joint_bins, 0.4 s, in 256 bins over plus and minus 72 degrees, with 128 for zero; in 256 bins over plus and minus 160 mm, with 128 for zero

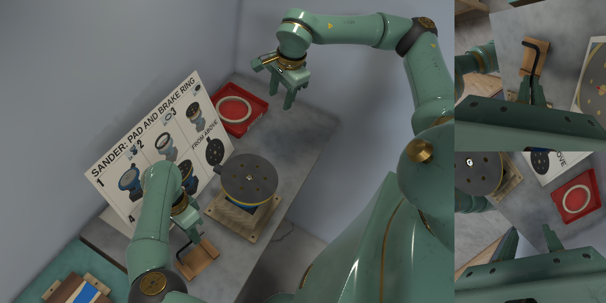R joints 100 69 -89 113 -125 118 120, 404 -347 1155, 0 -1 -100, 90 -43 0, 50. L joints 78 4 -101 58 138 -108 -17, 424 29 953, -43 4 -90, 87 -25 -43, 5. Torso joints 438. Base. Camera 209 309 1810, 27 -53 -81, -85 -52 6

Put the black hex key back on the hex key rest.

128 128 128 128 128 128 128 116 124 127 128 124 124 131 125 1 128 128 128 128
